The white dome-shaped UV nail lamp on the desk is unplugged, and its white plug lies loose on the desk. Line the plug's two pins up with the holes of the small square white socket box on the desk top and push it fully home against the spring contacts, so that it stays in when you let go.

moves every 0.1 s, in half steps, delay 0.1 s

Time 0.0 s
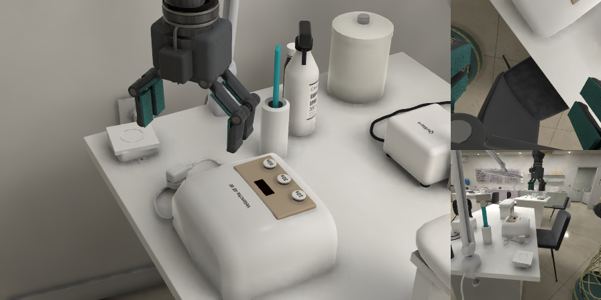C536 R488631440501600500589499455112e373542450

hold
R496506515500502500500
R493516537500504500500
R491528564500508500500e494508517
R487536583500510500500e495504507
R484540589500512500500e499504504
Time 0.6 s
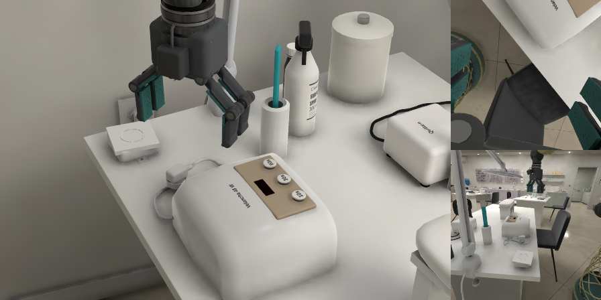C536 R486637452501600500587500450112e372543453

R484544591500512500488e504502501
R484546589500512500500e509506509
R486550587500510500482e515504508
R486554587500510502500e515514522
R485558583502512502490e513522535
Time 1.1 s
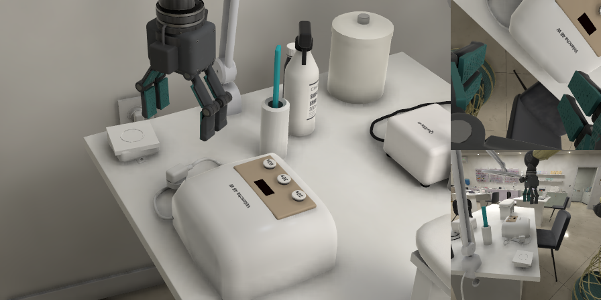C536 R483650476500600499581499441091e374546457

R487564581502512500500e513526537
R488566574502512500490e519524534
R489570568500512500500e523526533
R489578564500512500496e527528535
R489578556502510500500e528528530
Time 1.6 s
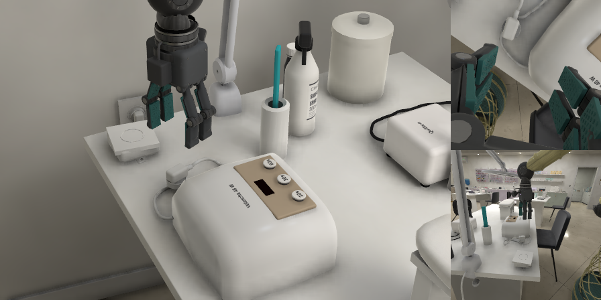C536 R480667494499600498574499433068e378552466

R492576545502510500500
R494566533
R497552523500504500500
R498530512
R499512504
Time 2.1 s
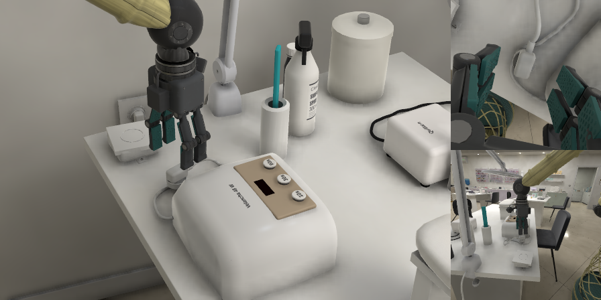C536 R478685504499600498570500428066e384560474

hold
hold
hold
R500502500500500500495
R497512496
R495526495500502500482
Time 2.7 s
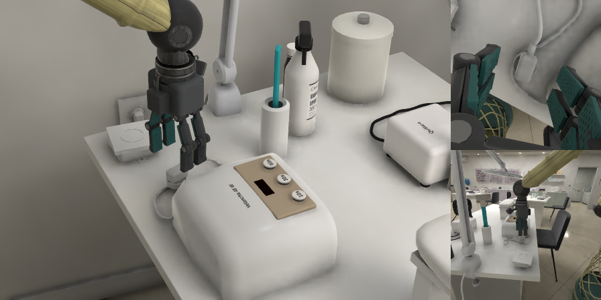C536 R478686504499600499570500428061e385561475

R495534495502504500500
R498536498502502500489
R498530498500502500500e508514513
R498522498
R498512500
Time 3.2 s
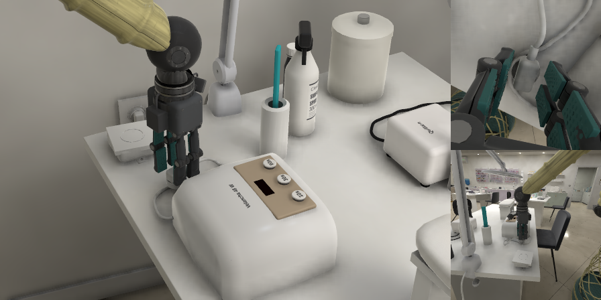C536 R477694503499600499568500427038e387563477

hold
hold
R498498500500500500462
hold
hold
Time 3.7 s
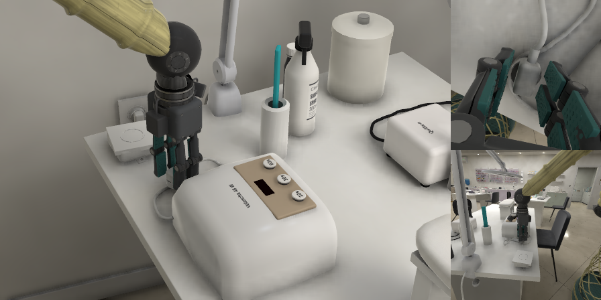C536 R477695503499600499568500427029e388563478

R500500500
hold
hold
R500476500
R497452505500502500500
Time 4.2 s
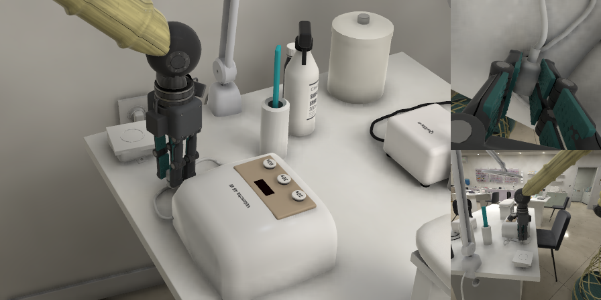C536 R477694503499600499568500427021e387563477

R483438523500512500500e471476480
R469444543500522498500e472472475
R458464562500528498500e483476476
R451486573500528500500e496484482
R448500578500528500500e504490485
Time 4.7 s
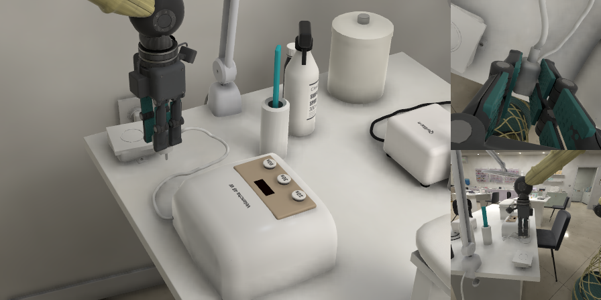C536 R468683516499600499552499415021e381557472

R448500580502528500500e497496496
R449500572502526500500e494502503
R454504565502524500500e502502502
R468510549502516500500e512500498
R480510533502508500500e508502503
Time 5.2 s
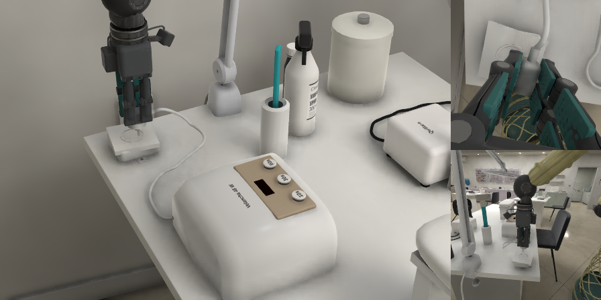C536 R457684533500600499533499406021e380557472

R488506516e503504504
R495502505e500502500
hold
hold
R498506500
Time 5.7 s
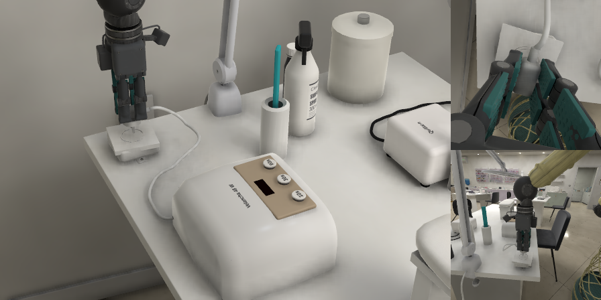C536 R455685536500600500531500405021e381558472

R496514501
R496518501
R498518498
R498520498
R498522498
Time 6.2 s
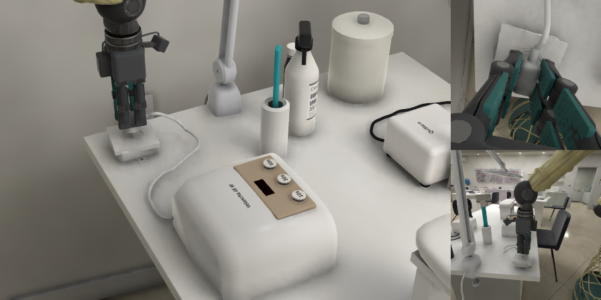C536 R455689536500600501531500405021e382559474

R498526500
R498536500
R498534498
R498538498
R498542498
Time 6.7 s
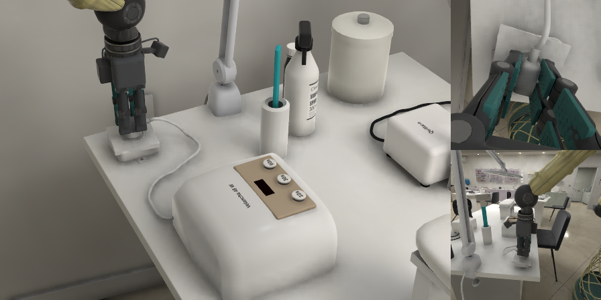C536 R454692536501600501531501405021e383560475

hold
R498518498
R498502498
R498498498
hold
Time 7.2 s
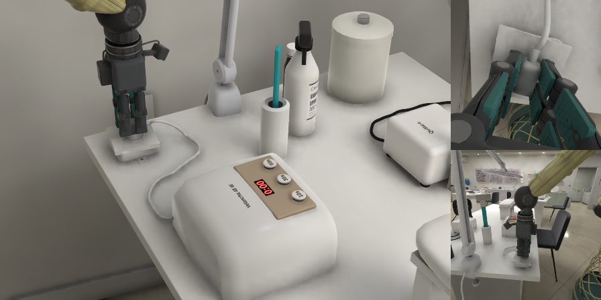C536 R455693536501600501531500405021e383560475

hold
R498498500500500500500
hold
hold
hold
R500498500500500500517
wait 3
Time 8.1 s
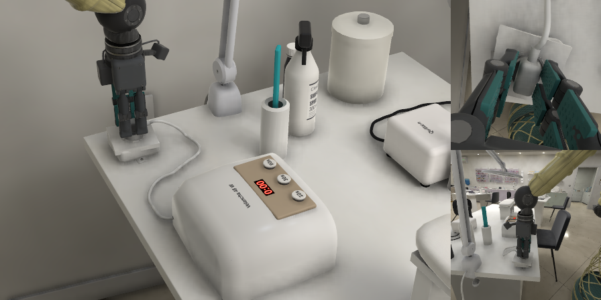C536 R455692536501600501531500405039e383560475

R500492498500500500520
R498470498498500502500
R498442498498500502525
R500414500
R500404500
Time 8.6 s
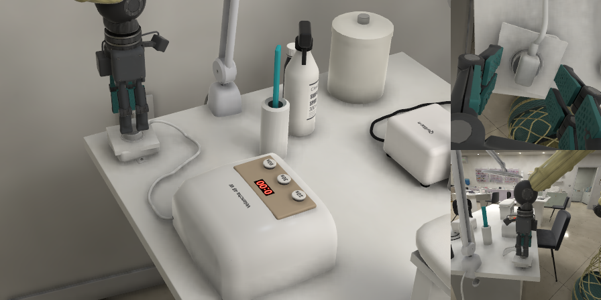C536 R454686536500600500531500405070e382558472

R500412500
R498440500
R500472500
hold
hold
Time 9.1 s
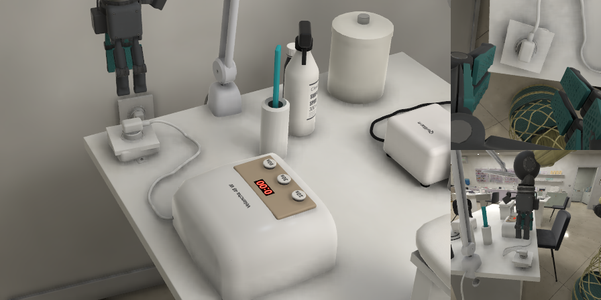C536 R454667536500600500531500405075e377552465

hold
hold
hold
hold
hold
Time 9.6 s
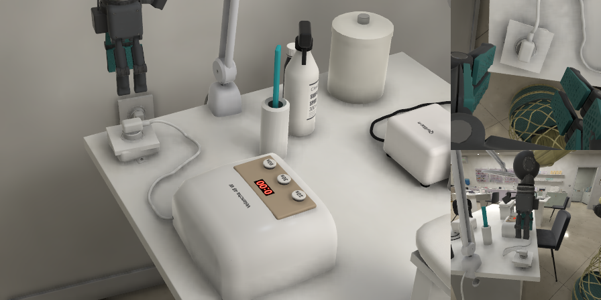C536 R455667536500600500531500405075e377552465

hold
hold
hold
hold
hold
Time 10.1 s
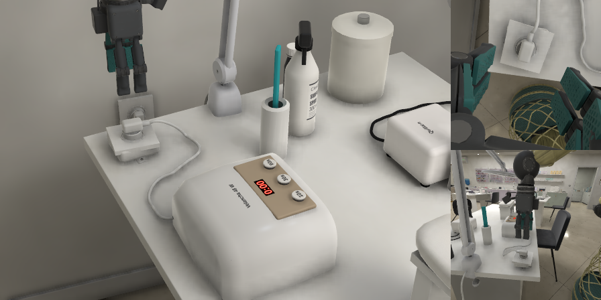C536 R455667536500600500531500405075e377552465

done
